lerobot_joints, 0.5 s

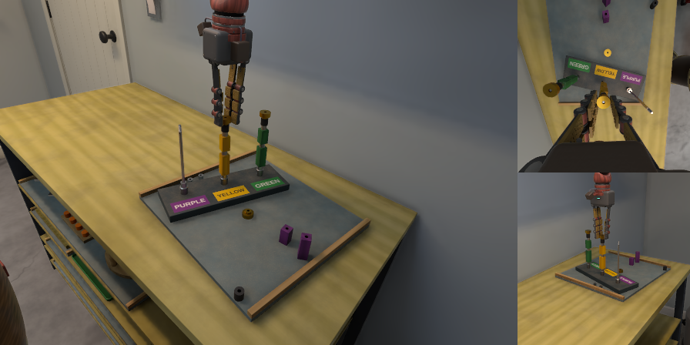R joints 15 22 28 79 1 51 88, 640 -164 219, -1 1 -100, -97 24 1, 26. Torso joints 322. Base. Camera 107 -547 496, 74 40 -54, 51 -85 8
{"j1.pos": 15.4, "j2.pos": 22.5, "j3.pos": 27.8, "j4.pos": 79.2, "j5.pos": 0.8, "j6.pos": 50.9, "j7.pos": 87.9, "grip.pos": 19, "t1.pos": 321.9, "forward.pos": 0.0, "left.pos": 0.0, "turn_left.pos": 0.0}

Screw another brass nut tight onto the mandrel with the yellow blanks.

{"j1.pos": 15.5, "j2.pos": 22.4, "j3.pos": 27.8, "j4.pos": 79.3, "j5.pos": 1.0, "j6.pos": 50.8, "j7.pos": 73.3, "grip.pos": 11, "t1.pos": 321.9, "forward.pos": 0.1, "left.pos": 0.0, "turn_left.pos": 0.0}
